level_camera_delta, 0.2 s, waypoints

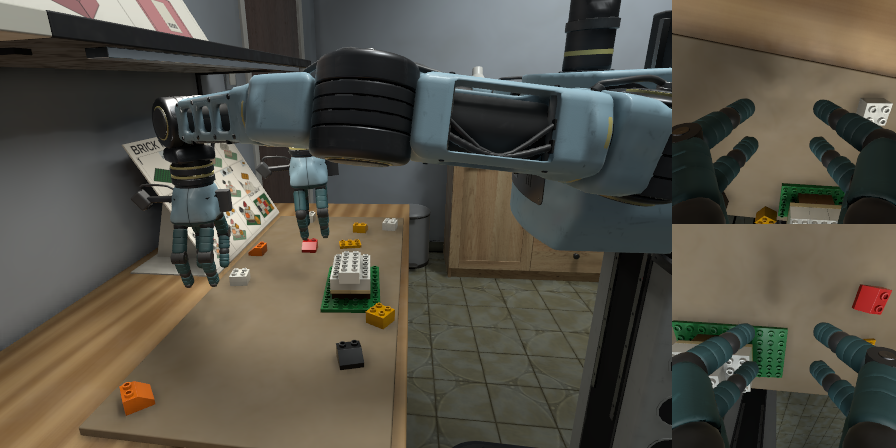R -49 248 729, 5 100 4, -2 -4 100, 46, tips 18 -31 131, 19 31 131, -19 31 131, -19 -31 131. L -209 262 581, 0 100 0, 0 0 100, 46, tips 18 31 131, 19 -31 131, -19 -31 131, -19 31 131. Base. Camera 1157, -1 32 95, 100 4 0

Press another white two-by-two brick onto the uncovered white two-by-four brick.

R482502520499563498499t500500500i500500500m500500500r500500500 L502501509500500500501t500500500i500500500m500499500r500500500 B500500500
